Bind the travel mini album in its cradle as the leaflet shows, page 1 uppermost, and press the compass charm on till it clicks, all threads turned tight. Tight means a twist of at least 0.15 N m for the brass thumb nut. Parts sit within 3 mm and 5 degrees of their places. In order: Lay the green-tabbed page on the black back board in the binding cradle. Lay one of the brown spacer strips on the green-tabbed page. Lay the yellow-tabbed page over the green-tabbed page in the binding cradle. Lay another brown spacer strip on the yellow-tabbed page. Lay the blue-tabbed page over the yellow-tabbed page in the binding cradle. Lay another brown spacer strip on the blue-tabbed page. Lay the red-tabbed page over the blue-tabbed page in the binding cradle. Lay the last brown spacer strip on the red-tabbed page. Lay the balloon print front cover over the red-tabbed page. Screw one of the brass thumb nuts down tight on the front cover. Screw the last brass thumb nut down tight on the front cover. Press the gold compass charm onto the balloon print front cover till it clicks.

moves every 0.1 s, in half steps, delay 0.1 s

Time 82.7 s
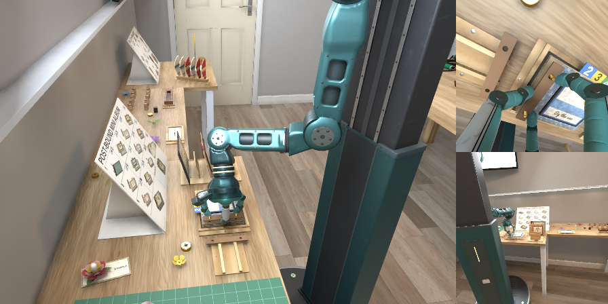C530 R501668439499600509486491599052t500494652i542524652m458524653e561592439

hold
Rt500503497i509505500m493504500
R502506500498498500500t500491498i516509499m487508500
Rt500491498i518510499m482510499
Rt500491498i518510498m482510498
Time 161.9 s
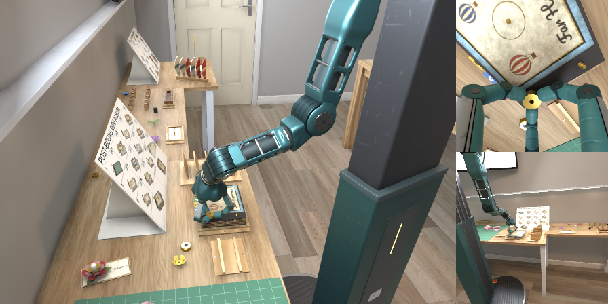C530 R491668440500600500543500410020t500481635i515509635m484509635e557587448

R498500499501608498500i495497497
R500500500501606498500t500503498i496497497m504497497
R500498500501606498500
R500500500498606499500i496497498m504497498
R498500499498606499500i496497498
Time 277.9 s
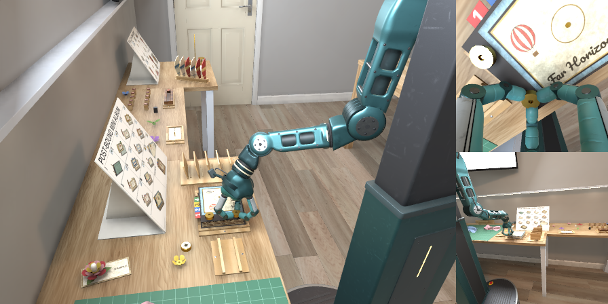C530 R511668442500600500593500536018t500481635i514508634m486508634e588587443

R498498502500514500500i487488488m514488487
Ri487488488m514488487
Ri487488488m514488487
Ri487488488m514488487
Rt500510493i491492493m510492492
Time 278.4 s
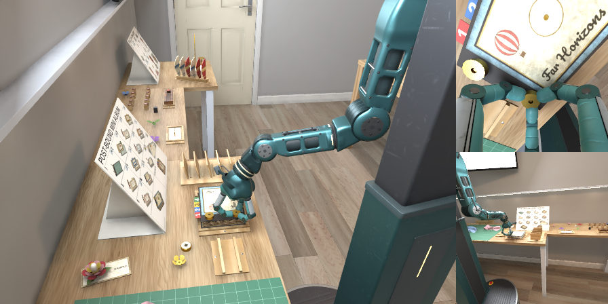C530 R510668442500600500598500519018t500481635i514508634m486508634e590587442

Rt500503499i497498499m503498499
R500498502t500499500i500500501m500500501
R498496502t500499500i501500500m499500500
R498496500t500499499i501501499m499500499
R498498500500496500500t500498499i502501499m499501498
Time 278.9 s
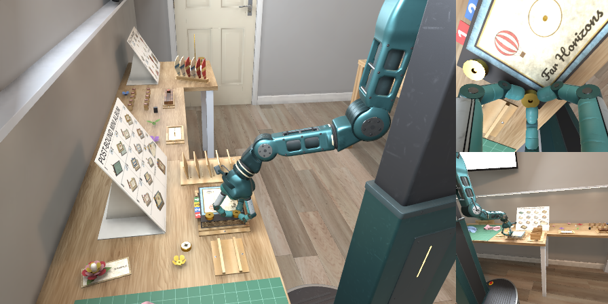C530 R511668443500600500598500519022t500479636i515509635m484509636e590587442

R500500500500482500500t500497499i503501499m499501498
R502500500500456498500t500498500
R502500500500432498500
R500500500498416500500i501501501m498501501
R498500500498408500500t500500501i502501502
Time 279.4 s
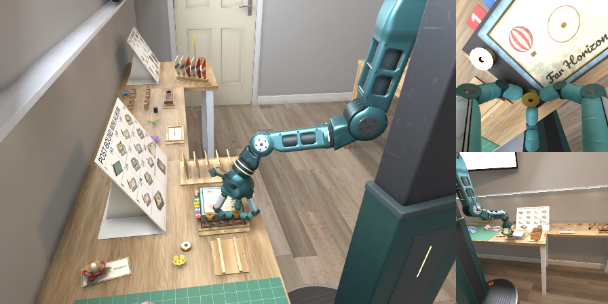C530 R511668443500600501589499546027t500476635i518510634m482510634e588587443

R498500500500406500500i502501502m498501502
R498500502500408500500m498501501
R498502502500408500500i501501501
R498502500500412498500
R500500500498440498500
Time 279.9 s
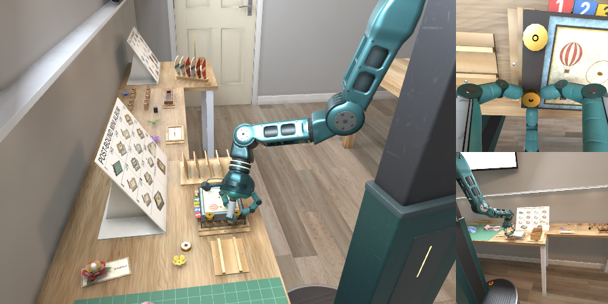C530 R510668443499600500525500597031t500476636i520512636m479512636e575585446

hold
hold
hold
Rt500505500i496498500m504498500
R498500498502502500500
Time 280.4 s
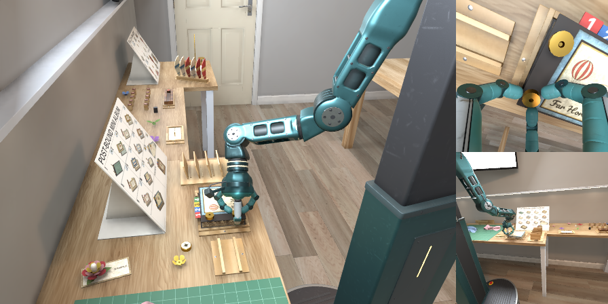C530 R510668443500600499498501600031t500476636i521512636m479512636e569583448

Rt500505500i496498500m504498500
R500500500500504500500t500498500i496498500m504498500
Ri496498500m500500501
R500500502500512500500t500505496i493496495m507496495
R500500500500542500500t500513492i486492488m515491488
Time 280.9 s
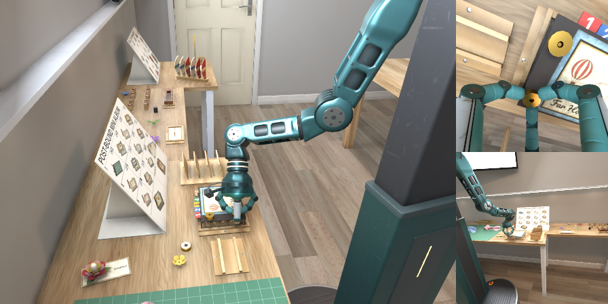C530 R510668443500600500501500600023t500478637i516509637m483510637e569584447

R502502500500574500500t500513492i484491487m517490487
R502500500500588500500t500511493i485491488m516491488
R502498500500592500500t500512493i484491487m517490487
R502498498500594502500t500513492i482490485m520489485
R502498498502594502500t500515490i482490484m519489484
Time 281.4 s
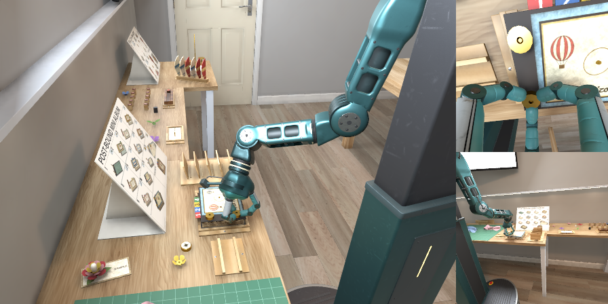C530 R510668443501600500558500582018t500482635i514508635m485509635e580586445

R500500498502590500500i482490485
R498500500502584500500m518490485
R498498500500560502500
R502498500500530502500
R502498500t500512491m519490485
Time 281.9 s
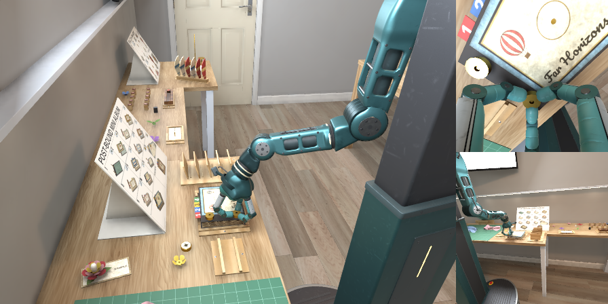C530 R510668443500600500597500523018t500483635i514508635m484509635e589587442

Rt500512492i483491486m519490486
Rt500511493i485492488m518491487
R502498498t500505497i492496495m509495495
Rt500500499i499500500m501500500
R502496498t500499500i501500500m501500500
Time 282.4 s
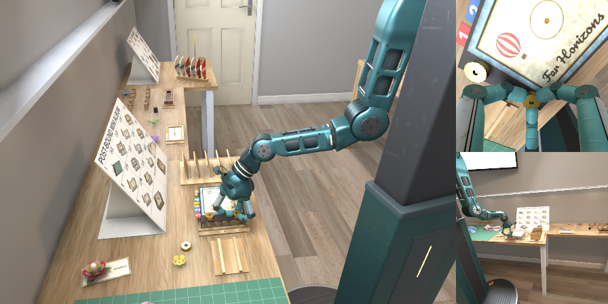C530 R510668443500600500598500519018t500483635i514508635m483510636e589587442

R502496498500500500500t500499499m500500499
R502498498500498500500t500498499i501501499m499500499
R502498500500494500500t500497499i502501499m498501499
R502500500500474498500t500495500i504503499m496502500
R502500500500444498500t500496501i505503500m497502501
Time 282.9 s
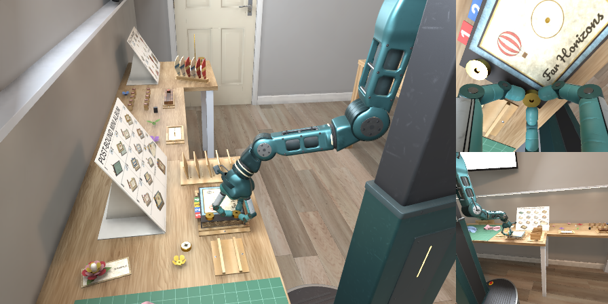C530 R510668442500600500598500521024t500479635i517510636m482511636e590587442

R500500502500424500500t500498502i503502501
R496500502498414502500
R496500500498408500500
R498500500500406500500
R498500502500408500500
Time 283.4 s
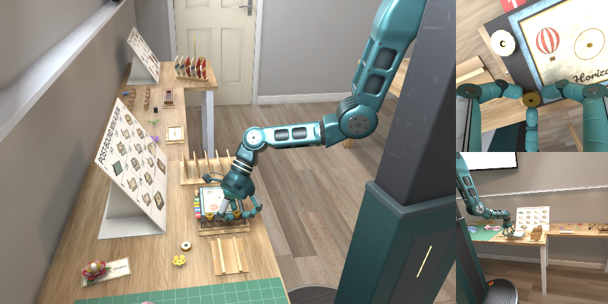C530 R510668442500600500563500577032t500475637i521512636m479512636e582586444

R498500502500408500500
R498500500498422500500
R500500500498456498500
R500500500500486498500
hold
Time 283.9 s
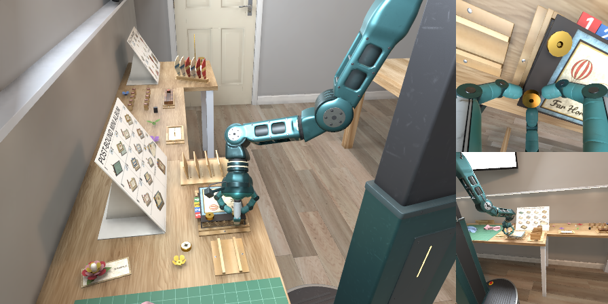C530 R510668442500600500499500600032t500476637i521512636m479512636e569584448

hold
hold
hold
hold
R500502502
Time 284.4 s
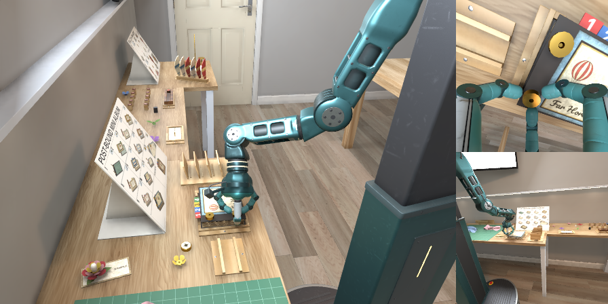C530 R510668442500600500498500600032t500476637i521512636m479512636e569583447

hold
R500500500
hold
Rt500503500i499499500m501499500
Rt500506500i496498500m504498500
R500500498500502500500
Rt500504500i496498500m504498500
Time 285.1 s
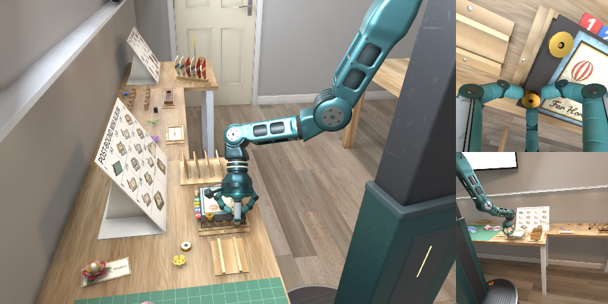C530 R510668443500600500498500600028t500478637i520511636m480512636e569583448

R500500500500502500500t500498500i496498500m504498500
R500500502500504500500i496498500m500500499
R500500500500508500500t500504497i494497496m506496496
R502500500500534500500t500512492i487492489m514492489
R502500498500568500500t500515491i483490486m518490486
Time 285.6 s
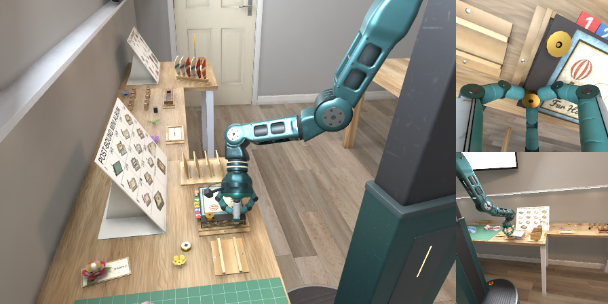C530 R510668443500600500502500600022t500480636i515509637m483510636e569584447

R502500498500588502500t500512493i486492489m516491489
R500498500502592502500t500513492i484491488m517490488
R500498502500594500500t500514491i481489485m518490486
R502500500500594500500m520489484
R502500498502590500500t500513491m519489484
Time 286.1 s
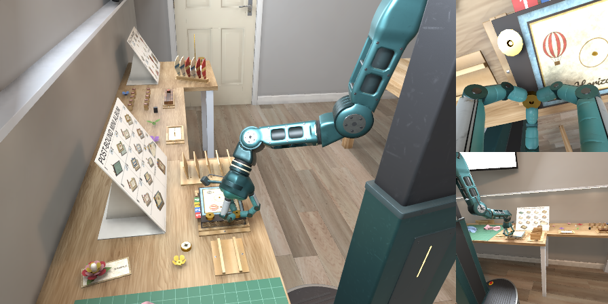C530 R510668443501600500568499573018t500483635i514508635m484509636e582586444

R500500498502584502500i483491487m518490486
R500500500500566502500
R502500500500536502500
hold
Rt500511492i484491487m518491486
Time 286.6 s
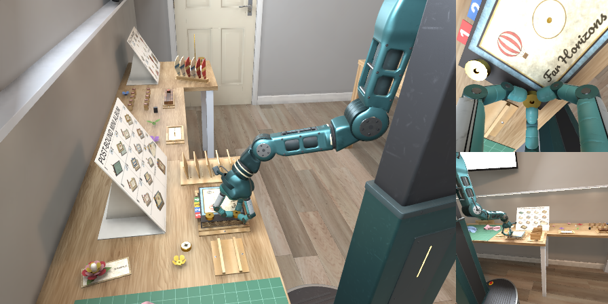C530 R510668442500600500598500520018t500483635i515508635m484509635e589587442

Ri484491488m518491487
Rt500506496i491495494m511494493
R502498498t500501500i499499500m502499500
Rt500499500i501500500m500500501
R502498498500500498500t500499500m499500500
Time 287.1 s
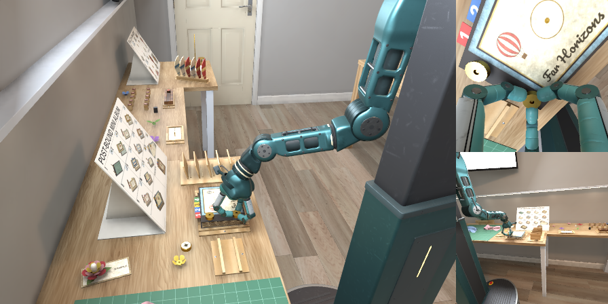C530 R510668442499600500598501519019t500482636i515509636m483510636e590587442

R502498498500498498500t500498499i501500499m499500499
R502498500500494500500t500498499i501501499m498501499
R502500500500478500500t500495499i504502499m496502499
R502500500500452498500t500496500m497502500
R500500502500428500500t500498501i503502501
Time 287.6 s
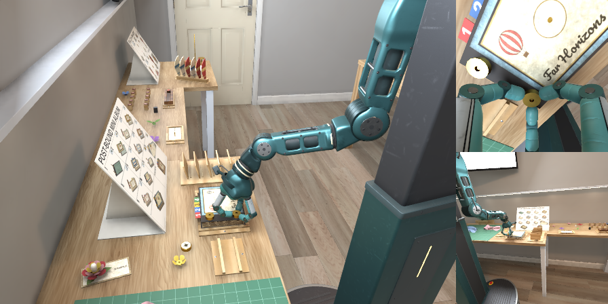C530 R510668442500600500597500526027t500478635i518511636m481511636e589587442

R498500502500414502500t500499501
R498500500500408500500
R496500500500408500500
R498500502498408500500
R498500502498408500500
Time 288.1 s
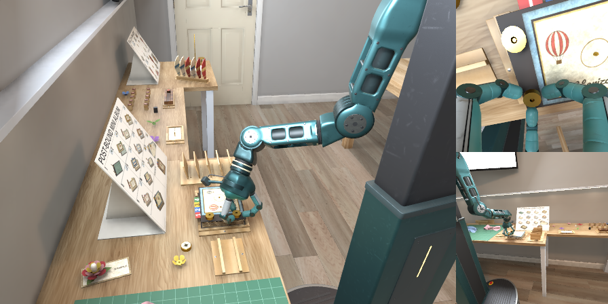C530 R510668442500600500552500585032t500476636i521512636m479512636e580586445

R498500502500416500500
R500500500500448498500
hold
hold
R500500500500500500500
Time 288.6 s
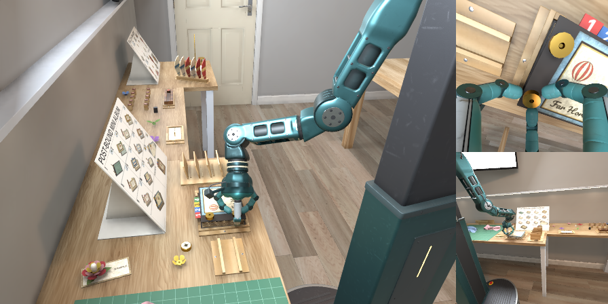C530 R510668442500600500498500600032t500476636i521512636m479512636e569583447

hold
Rt500504500i497498500m502499500
R500500500500502500500t500505500i496498500m507496500
Rt500505500i496497500m504498500
R502500500500504500500t500503500i496497500m504498500
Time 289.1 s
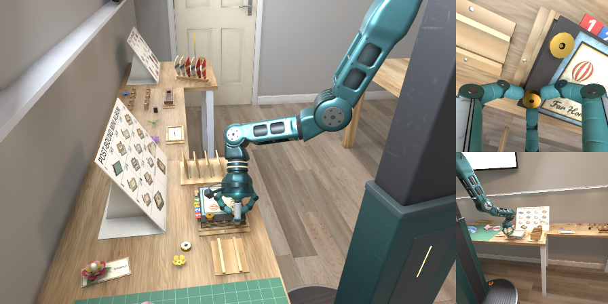C530 R510668442500600500498500600027t500479636i519511636m481511636e569583447

Rt500503500i496497500m499501500
R500500500500504500500t500502498i496497497m504497497
R500500500500514500500t500507494i488493491m512493491
R502502500500544500500t500510492i485491487m517490488
R502500500500576500500i486492489m515491489
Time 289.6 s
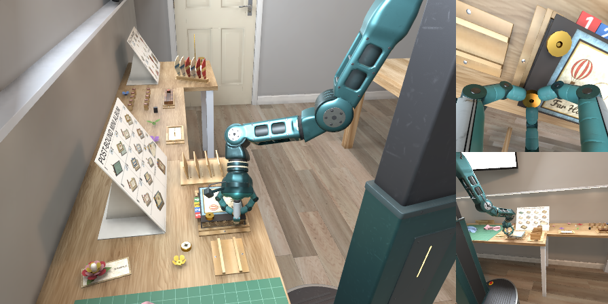C530 R510668442500600500504500600020t500481635i516509636m484509635e570584447

R500498498502590500500t500511493i485491488m516491488
R500498498502592500500t500513492i483490487m517490487
R500500500500594500500t500514491i480488484m518489485
R504500500500594502500i481489484m520488484
R502500498502588502500i482489485m519489485
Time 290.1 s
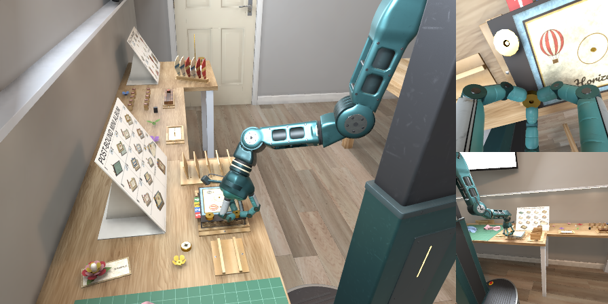C530 R510668442501600500572499569018t500482635i515508635m485509635e583587444

R498500498502582502500i483490486
R498500500500558502500m517490486
hold
R502500500500508500500
Rt500512492m518489486
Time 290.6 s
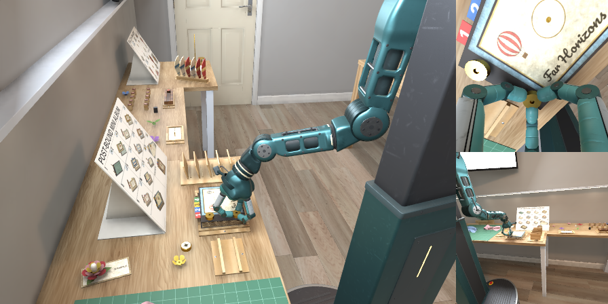C530 R510668442499600500598501520018t500483635i515509635m485509635e590587442

Ri483490487m518489486
Rt500510493i485491489m516490488
Rt500505497i493495495m508495495
R502498498t500499500i499500500m501500500
Ri501500500m499500500
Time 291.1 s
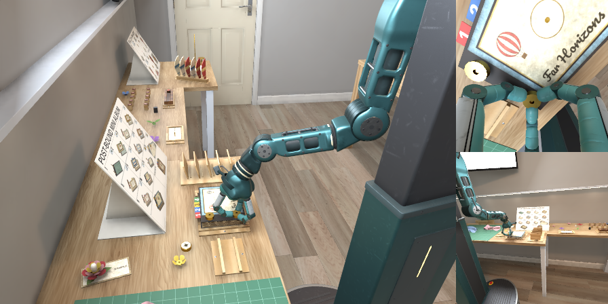C530 R510668442499600500598501519019t500483635i515509635m484509636e589587442

Rt500498500
Rt500498499i501501499m499500499
Rt500496499i502501499m498501499
Rt500492500i508504500m492505500
Rt500493501i508505500m493504501
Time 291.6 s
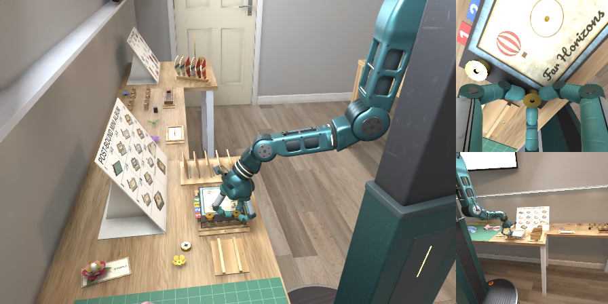C530 R510668442500600500598500519025t500479635i518510636m482510635e590587442

Ri506503501
Rt500498501i502501501
hold
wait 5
R500498500
R500494500
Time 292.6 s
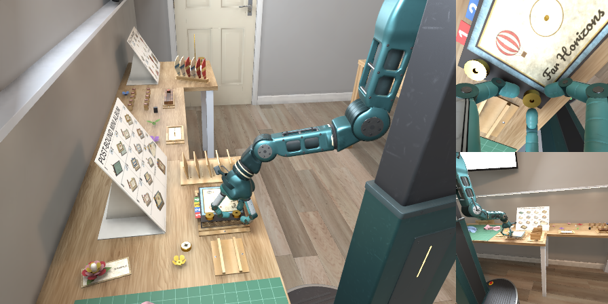C530 R510668442500600500598500519041t500471636i525514637m476514636e590587442

R500476500
R500456500
R477446488500496500500
R442448472500490498500
R417456458500486498500
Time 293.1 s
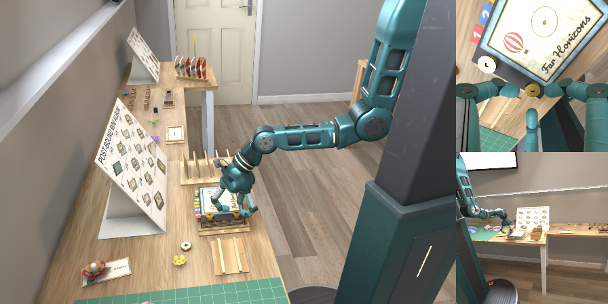C530 R509660441500600500598500520041t500471636i525514637m475514636e591587442

R411466451500486500500
R412474445500484500500
R416478442498484500500
R420488438498486500500
R422496436500486502500
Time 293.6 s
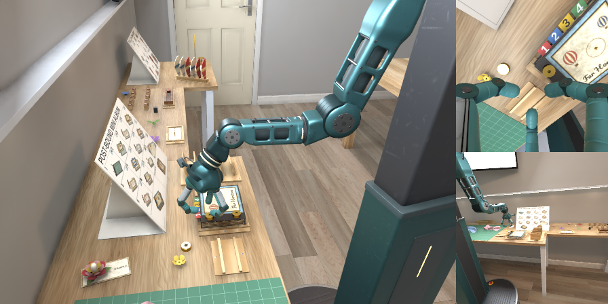C530 R486652428501600500594499533041t500471636i525514637m475514636e568583440

R443500452500490502500
R476500478
hold
hold
hold
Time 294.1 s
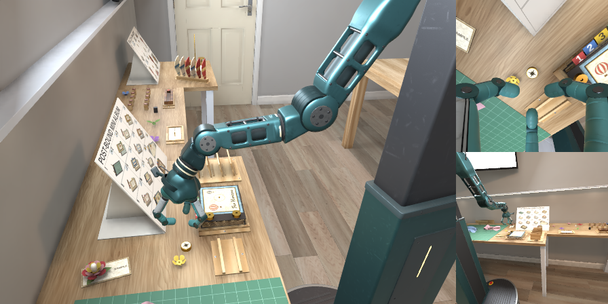C530 R475651418500600500592500539041t500471636i525514637m475514636e554577436

hold
R500504500
R498514500e500514500
R500530500e500532500
R502544500e498542500
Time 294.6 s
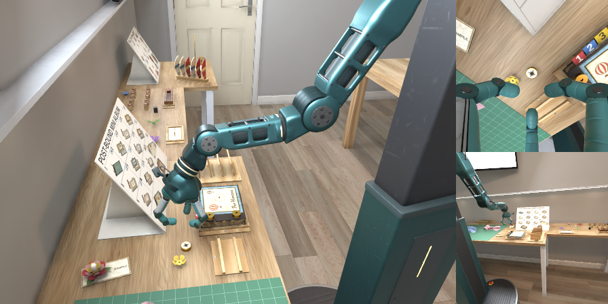C530 R475652419500600500592500539041t500471636i525514637m475514636e555578436

R502550500e498542500
R500548500e496540500
R500542500e498540500
R498526500e502542500
R500510500
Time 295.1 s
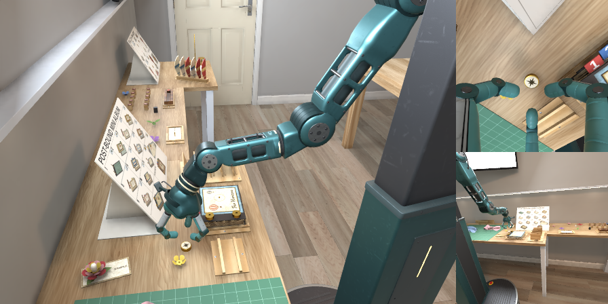C530 R475665419500600500592500539041t500471636i525514637m475514636e554589436

hold
hold
hold
hold
R498522500500498500500
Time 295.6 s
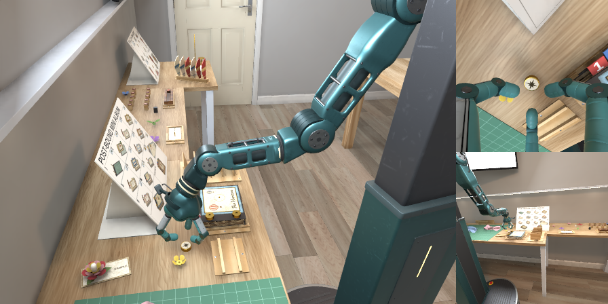C530 R475666419500600500592500539041t500471636i525514637m475514636e555592436

R498542500
R500546500
R500536500500500500500
R500530500
R500524500
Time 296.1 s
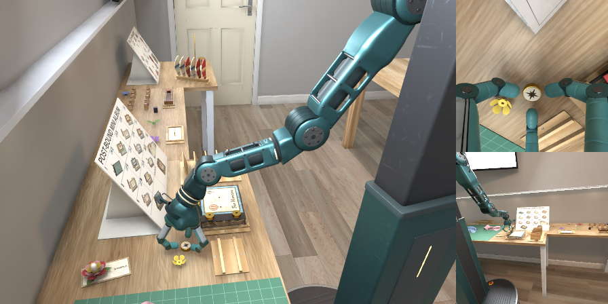C530 R475674419500600500592500540041t500471636i525514637m475514636e551590435

R500516500
hold
hold
Rt500503501i498499501m502499501
Rt500506501i496498501m504498501
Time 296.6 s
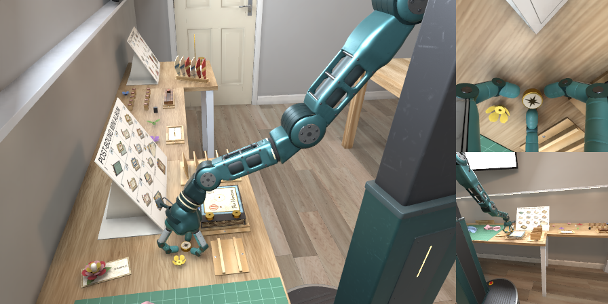C530 R475677419500600500592500540040t500472636i525514636m476514636e548589435

hold
Ri496498500m504498500
Rt500502500i496498500m504498500
Rt500502500i496498500m504498500
Rt500503500i500500501m500500501
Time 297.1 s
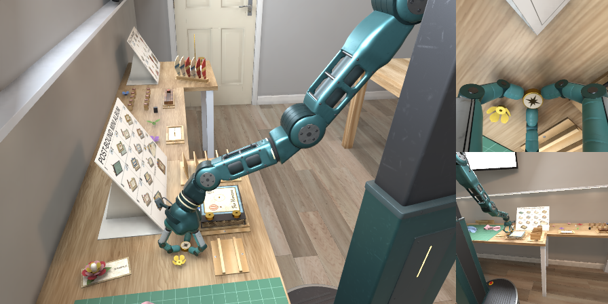C530 R474677419500600500592500540029t500478636i520512636m480511636e548589435

Rt500501499i496498498m504498498
Rt500507495i488493492m512493492
Rt500512491i482489486m518489486
Rt500511493i483490488m517490488
Ri485491489m515491490
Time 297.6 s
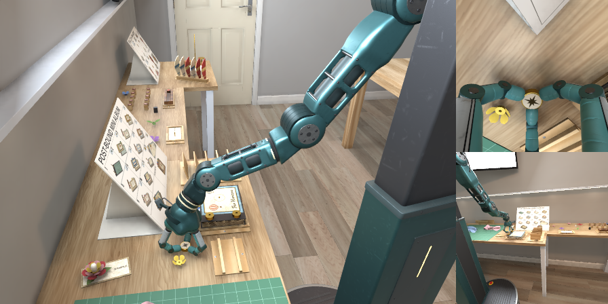C530 R474677419500600500592500540024t500480635i518510635m483510635e548589435

Rt500510494i485491490m514492491
Rt500509494i486492490
R504500500i486492491m513492492
R504496500t500508495i487492491m513493492
R502488500
R498474500
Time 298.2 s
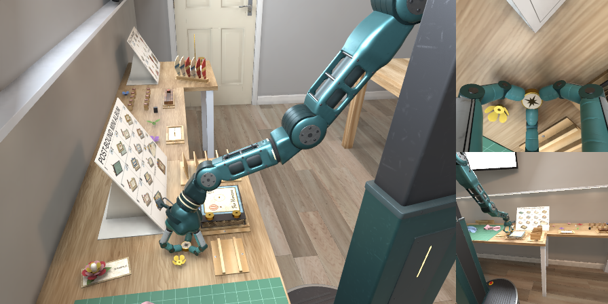C530 R475677419500600500592500540024t500480635i518510635m483510635e549589435

R500458504i488493492m512493493
R508438527500506500500
R516422555500514500500
R527422574500520500500
R534432583500522498500t500507495m511493493
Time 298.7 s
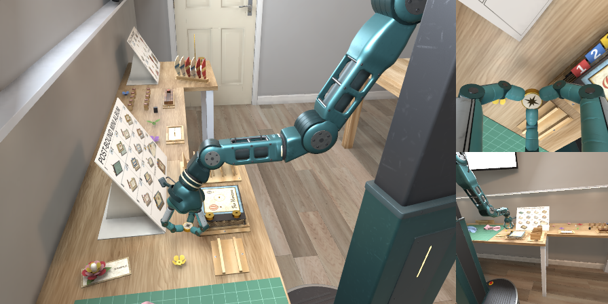C530 R477662426499600500594501534024t500480635i518510635m482510635e558594438

R542448589500524498500
R545464594500526498500
R553490594500526498500
R560514591502526498500
R560544581502526498500
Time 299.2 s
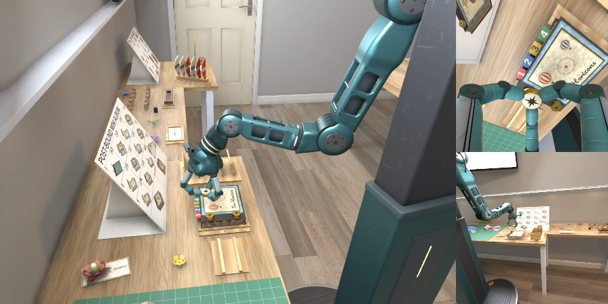C530 R489653450500600499599500512024t500480635i518510635m482510635e571599444

R551558566500522500500
R531544538500514500500
hold
hold
hold
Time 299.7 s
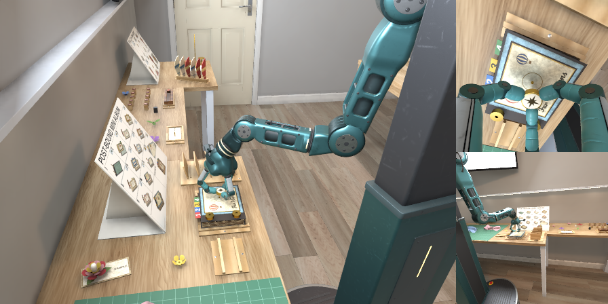C530 R498662461500600499600500499024t500480635i518510635m482510635e580601446

hold
R497514510502498500500
R493528518504496500500
R493528516
R495518508
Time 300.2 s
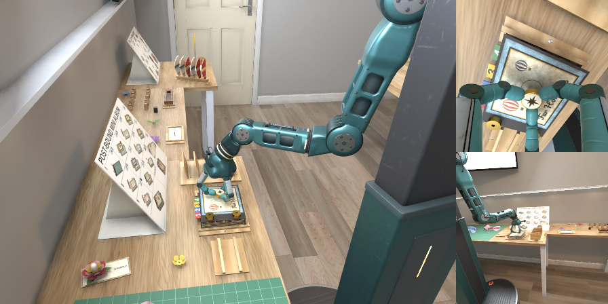C530 R497666463500600501600500500024t500480635i518510635m482510635e579601446

R498514502
R500512500
R502512500
R500512500
R500508500t500508496i488492492m512492493
